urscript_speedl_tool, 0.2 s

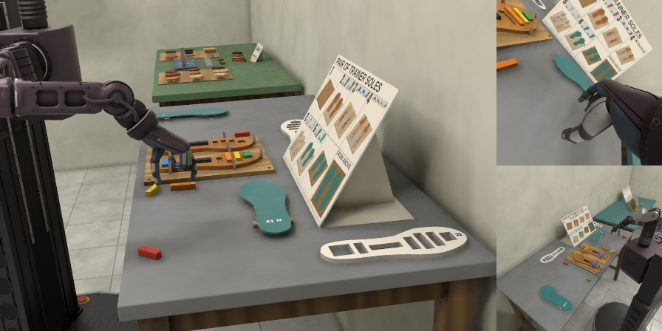R -167 408 1063, 1 100 -5, 98 0 21, 38, tips 13 4 105, 13 74 106, 5 36 63, -8 34 56, -17 33 50. Base. Camera 502, -2 34 94, 100 5 0

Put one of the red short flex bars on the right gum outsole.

speedl(in_tool([-0.252, -0.122, 0.038, 0.05, 0.10, 1.34]), a=5)
rq_move(133)
set_thumb([0.000, 0.000, 0.000])
set_index([0.000, 0.000, 0.000])
set_middle([0.000, 0.000, 0.000])
set_ring([0.000, 0.000, 0.000])
set_little([0.000, 0.000, 0.000])
set_base([0.000, 0.000, 0.00])
